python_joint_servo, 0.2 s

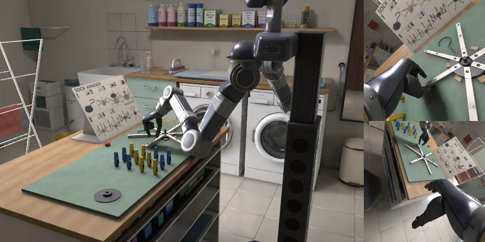R joints 106 43 -50 111 86 -116 -53, 270 -402 172, 0 0 -100, 71 71 0, 96, tips 15 -12 123, 21 106 124, 4 106 125, -13 107 122, -28 104 102. L joints 24 35 -59 96 6 -84 39, 533 91 68, 2 1 -100, -100 -1 -2, 13, tips 15 -27 125, 15 -65 125, 7 -45 64, -10 -42 57, -22 -41 51. Torso joints 614. Base. Camera -248 1390 603, 42 -86 -30, -90 -43 -1
right.servo_j([1.857, 0.755, -0.870, 1.939, 1.501, -2.018, -0.923])
right.gripper.move(0.096)
right.move_thumb(0.015, -0.012, 0.123)
right.move_index(0.021, 0.106, 0.124)
right.move_middle(0.004, 0.106, 0.125)
right.move_ring(-0.013, 0.107, 0.122)
right.move_little(-0.028, 0.104, 0.102)
left.servo_j([0.425, 0.612, -1.022, 1.680, 0.113, -1.468, 0.684])
left.gripper.move(0.013)
left.move_thumb(0.015, -0.027, 0.125)
left.move_index(0.015, -0.065, 0.125)
left.move_middle(0.007, -0.045, 0.064)
left.move_ring(-0.010, -0.042, 0.057)
left.move_little(-0.022, -0.041, 0.051)
torso.move(0.614)
base.move(0.000, 0.000, 0.000)

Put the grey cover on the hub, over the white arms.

right.servo_j([1.857, 0.756, -0.869, 1.941, 1.502, -2.018, -0.921])
left.servo_j([0.587, 0.632, -0.993, 1.803, 0.239, -1.537, 0.525])
left.gripper.move(0.030)
left.move_thumb(0.015, -0.016, 0.124)
left.move_index(0.015, -0.077, 0.125)
left.move_middle(0.006, -0.045, 0.069)
left.move_ring(-0.010, -0.041, 0.060)
left.move_little(-0.021, -0.040, 0.055)
